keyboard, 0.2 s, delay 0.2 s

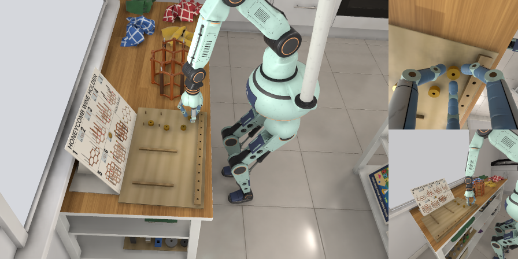R 49 1155 1104, 0 100 0, 95 0 -32, 31, tips 0 -23 147, 21 12 146, -20 12 146. Base. Camera 1189, 4 75 66, 100 -6 0

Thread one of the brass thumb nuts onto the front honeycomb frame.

> a1 f1 x9 thumb 0 1 0 index -2 0 0 middle -2 1 0
